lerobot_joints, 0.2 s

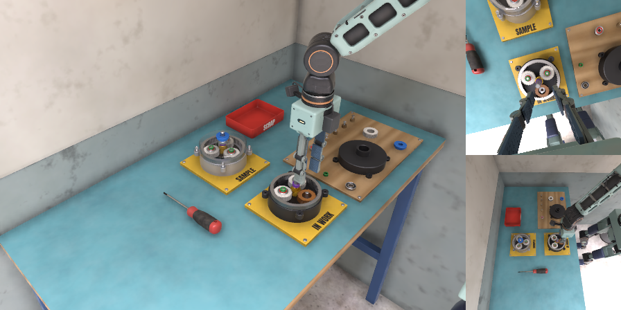R joints 14 29 30 112 -20 45 27, 474 79 989, 1 0 -100, 0 -100 0, 46. Torso joints 417. Base. Camera 83 720 1583, 56 -57 -60, -72 -70 -1
{"j1.pos": 14.1, "j2.pos": 28.6, "j3.pos": 29.9, "j4.pos": 111.5, "j5.pos": -20.3, "j6.pos": 44.8, "j7.pos": 27.3, "grip.pos": 33, "t1.pos": 417.1, "forward.pos": 0.0, "left.pos": 0.0, "turn_left.pos": 0.0}

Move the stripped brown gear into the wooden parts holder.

{"j1.pos": 12.5, "j2.pos": 30.5, "j3.pos": 28.8, "j4.pos": 112.6, "j5.pos": -21.4, "j6.pos": 41.9, "j7.pos": 29.1, "grip.pos": 33, "t1.pos": 417.2, "forward.pos": 0.0, "left.pos": 0.0, "turn_left.pos": 0.0}
